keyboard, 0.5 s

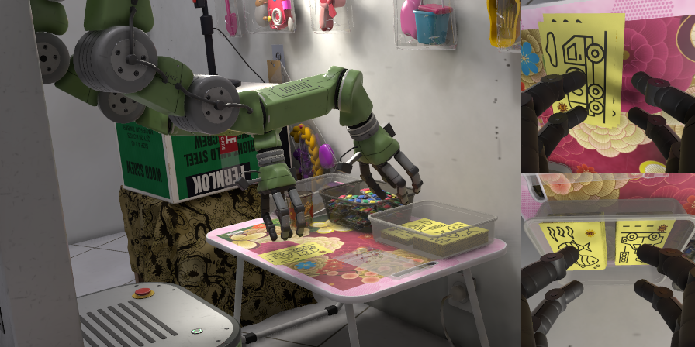R 238 397 1542, 40 88 24, -51 0 86, 50, tips 19 -33 146, 18 33 147, -18 33 146, -18 -33 147. L 6 490 1635, 11 96 -24, -40 27 88, 39, tips 19 28 147, 18 -28 146, -18 -28 146, -18 28 147. Camera 822, -2 21 98, 99 10 0

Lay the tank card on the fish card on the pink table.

L> a2 r5 w3
